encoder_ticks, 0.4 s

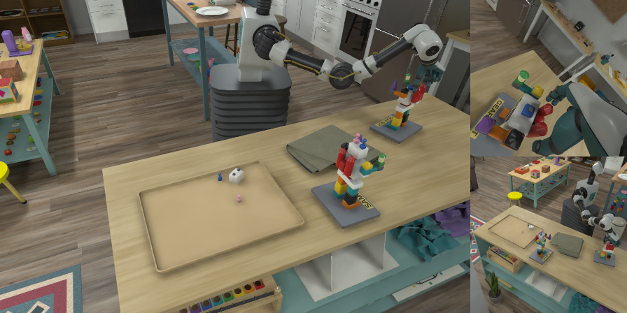R joints 75 24 64 39 -105 -35, 647 -372 234, 0 -1 -100, 82 57 -1, 75, tips 14 1 124, 24 91 126, 6 91 125, -10 41 64, -21 38 58. Torso joints 262. Base. Camera -150 -1565 833, 3 79 -62, 100 -4 -1
2896,2319,2778,2491,848,1652,75,14,1,124,24,91,126,6,91,125,-10,41,64,-21,38,58,262,0,0,2048

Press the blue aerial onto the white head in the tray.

2958,2332,2756,2496,805,1633,75,15,1,124,24,91,126,7,91,125,-10,41,66,-21,39,59,262,0,0,2048
